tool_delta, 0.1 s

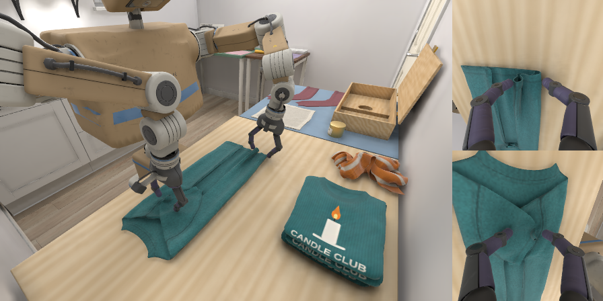R -163 424 383, -17 98 11, -80 -20 56, 50, tips 0 -34 146, 0 33 147. L 122 432 624, -17 98 11, 81 20 -55, 50, tips 0 34 146, 0 -33 147. Base. Camera 468, -1 57 82, 100 1 0

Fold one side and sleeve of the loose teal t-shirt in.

R499504501500500499499t500500500i500500500 L500496500503500500500t500501501i500500500 B500500500
